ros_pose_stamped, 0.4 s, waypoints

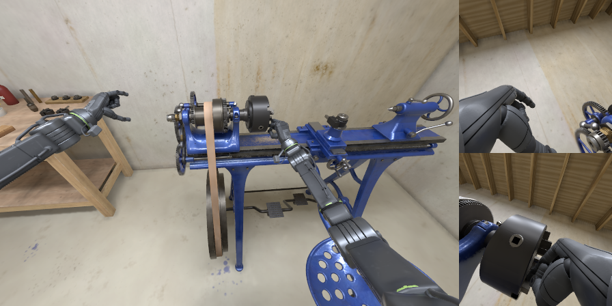R 721 -218 102, 86 45 -26, 29 0 96, 0, tips 18 37 68, 15 37 103, 5 37 62, -8 33 56, -19 33 50. L 673 298 235, 69 -49 -53, -61 0 -79, 48, tips 12 2 104, 13 -81 105, 5 -37 62, -9 -34 56, -18 -33 50. Camera 128 -6 492, 74 -6 -67, -8 -100 0
right_pose: {position: {x: 0.7212, y: -0.2180, z: 0.1016}, orientation: {x: 0.457, y: 0.648, z: 0.542, w: 0.280}}
right_gripper: {position: 0.0000}
right_thumb: {thumb_x: 0.0176, thumb_y: 0.0366, thumb_z: 0.0676}
right_index: {index_x: 0.0150, index_y: 0.0370, index_z: 0.1035}
right_middle: {middle_x: 0.0052, middle_y: 0.0366, middle_z: 0.0624}
right_ring: {ring_x: -0.0083, ring_y: 0.0333, ring_z: 0.0559}
right_little: {little_x: -0.0189, little_y: 0.0326, little_z: 0.0501}
left_pose: {position: {x: 0.6727, y: 0.2984, z: 0.2349}, orientation: {x: -0.535, y: 0.693, z: -0.462, w: 0.143}}
left_gripper: {position: 0.0483}
left_thumb: {thumb_x: 0.0124, thumb_y: 0.0020, thumb_z: 0.1042}
left_index: {index_x: 0.0128, index_y: -0.0810, index_z: 0.1051}
left_middle: {middle_x: 0.0054, middle_y: -0.0368, middle_z: 0.0623}
left_ring: {ring_x: -0.0087, ring_y: -0.0335, ring_z: 0.0556}
left_little: {little_x: -0.0182, little_y: -0.0325, little_z: 0.0498}

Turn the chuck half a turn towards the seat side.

right_pose: {position: {x: 0.7270, y: -0.2207, z: 0.0932}, orientation: {x: 0.467, y: 0.652, z: 0.531, w: 0.274}}
right_gripper: {position: 0.0005}
right_thumb: {thumb_x: 0.0179, thumb_y: 0.0376, thumb_z: 0.0673}
right_index: {index_x: 0.0108, index_y: 0.0578, index_z: 0.1078}
right_middle: {middle_x: 0.0052, middle_y: 0.0369, middle_z: 0.0623}
right_ring: {ring_x: -0.0082, ring_y: 0.0334, ring_z: 0.0562}
right_little: {little_x: -0.0189, little_y: 0.0327, little_z: 0.0497}
left_pose: {position: {x: 0.6777, y: 0.2980, z: 0.2315}, orientation: {x: -0.540, y: 0.692, z: -0.458, w: 0.140}}
left_gripper: {position: 0.0482}
left_thumb: {thumb_x: 0.0124, thumb_y: 0.0011, thumb_z: 0.1041}
left_index: {index_x: 0.0128, index_y: -0.0812, index_z: 0.1050}
left_middle: {middle_x: 0.0054, middle_y: -0.0368, middle_z: 0.0624}
left_ring: {ring_x: -0.0088, ring_y: -0.0335, ring_z: 0.0557}
left_little: {little_x: -0.0180, little_y: -0.0325, little_z: 0.0499}
